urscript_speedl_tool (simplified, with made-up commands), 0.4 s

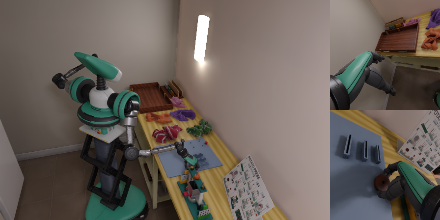R 239 1200 1181, 0 100 0, 98 0 -19, 47, tips 15 13 124, 24 74 125, 6 75 125, -9 40 60, -21 40 54. L -469 794 1835, 0 100 0, -50 0 -87, 96, tips 15 12 123, 21 -106 124, 4 -106 125, -13 -107 122, -28 -104 102. Base. Camera 2044, 2 52 86, 100 -4 0

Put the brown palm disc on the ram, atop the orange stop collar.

right: speedl(in_tool([0.000, 0.000, -0.070, 0.00, 0.00, 0.00]), a=5)
right: rq_move(170)
right: set_thumb([0.000, 0.000, 0.000])
right: set_index([0.000, 0.000, 0.000])
right: set_middle([0.000, 0.000, 0.000])
right: set_ring([-0.002, 0.002, -0.005])
right: set_little([-0.002, 0.003, -0.007])
left: speedl(in_tool([0.000, 0.000, 0.000, 0.00, 0.00, 0.00]), a=5)
left: rq_move(0)
left: set_thumb([0.000, 0.000, 0.000])
left: set_index([0.000, 0.000, 0.000])
left: set_middle([0.000, 0.000, 0.000])
left: set_ring([0.000, 0.000, 0.000])
left: set_little([0.000, 0.000, 0.000])
set_base([0.000, 0.000, 0.000])
